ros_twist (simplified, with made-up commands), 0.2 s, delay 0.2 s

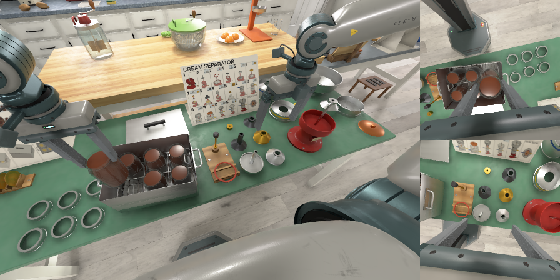R 421 -363 260, 0 0 -100, 0 -100 0, 128. L 428 189 289, 0 0 -100, 7 100 0, 66. Base. Camera 126 -24 654, 58 -19 -79, -32 -95 0

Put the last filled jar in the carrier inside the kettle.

right_twist: {linear: {x: 0.000, y: 0.000, z: 0.000}, angular: {x: 0.00, y: 0.00, z: 0.00}}
right_gripper: {position: 0.128}
left_twist: {linear: {x: -0.002, y: 0.003, z: -0.153}, angular: {x: 0.00, y: 0.00, z: 0.00}}
left_gripper: {position: 0.056}
cmd_vel: {linear: {x: 0.000, y: 0.000}, angular: {z: 0.00}}
